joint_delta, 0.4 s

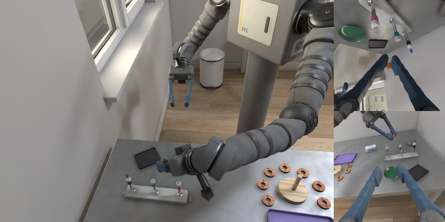R joints 22 26 -38 127 -164 63 -10, 517 30 989, 60 72 -35, 77 -64 0, 38. L joints 57 25 -21 57 -140 109 58, 716 222 964, 21 -67 -71, 96 0 29, 8. Camera 897 622 1583, -35 -65 -67, -83 54 -9

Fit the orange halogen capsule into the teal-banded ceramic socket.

R500500500500502499499500 L567452489330498455633492
